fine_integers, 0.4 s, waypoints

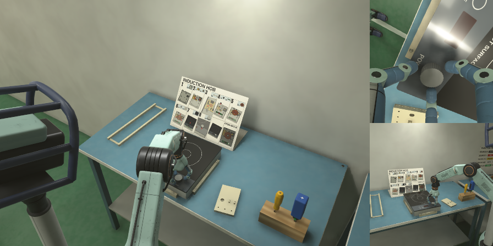R 549 266 86, 0 0 -100, 100 0 0, 48, tips 0 -32 147, 28 16 146, -28 16 146. Base. Camera -177 -329 1201, 62 46 -64, 56 -82 -4
54934,26570,8577,-22183,-22209,66,4807,0,-3183,14660,2784,1576,14648,-2790,1624,14634,0,0,0

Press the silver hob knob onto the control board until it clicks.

54967,26572,12994,-22183,-22209,64,4869,0,-3242,14667,2799,1561,14674,-2766,1631,14645,16,-6,0
